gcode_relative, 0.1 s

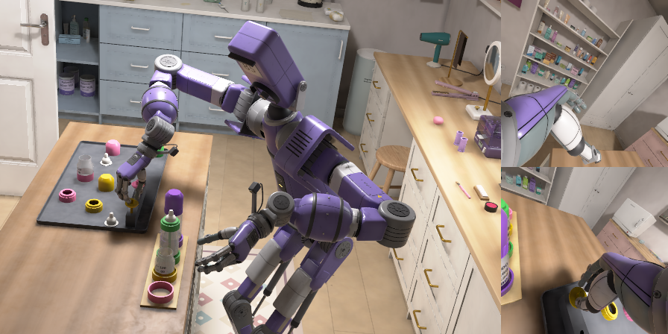R 476 -162 103, 0 0 -100, 98 20 0, 18, tips 15 30 125, 24 64 125, 6 63 126, -10 40 66. L 512 380 257, 81 -41 -42, -44 -90 0, 80, tips 15 1 124, 24 -94 125, 6 -94 125, -10 -41 66. Base. Camera 1128 1507 1155, -48 -75 -46, -86 49 10

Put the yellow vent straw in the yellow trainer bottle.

T1 G91 G1 X0.0 Y-0.1 Z-1.8 A0.0 B0.0 C0.0 S9.2
T1 M100 (thumb) 0.1 3.6 0.0
T1 M100 (index) 0.0 -1.6 0.0
T1 M100 (middle) 0.0 -2.0 0.0
